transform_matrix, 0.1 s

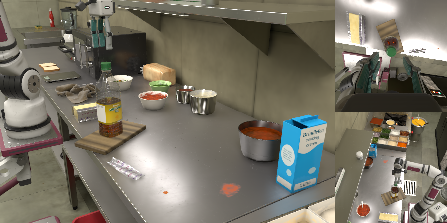R 577 -186 362, 0 0 -100, 17 -98 0, 60. Camera 205 -1295 545, 46 81 -36, 87 -49 -1
matrix: 0.985 0.174 0.005 0.577 0.174 -0.985 0.001 -0.186 0.005 -0.001 -1.000 0.362; gripper: 0.060

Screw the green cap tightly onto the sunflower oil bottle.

matrix: 0.985 0.174 0.002 0.578 0.174 -0.985 0.002 -0.185 0.002 -0.002 -1.000 0.381
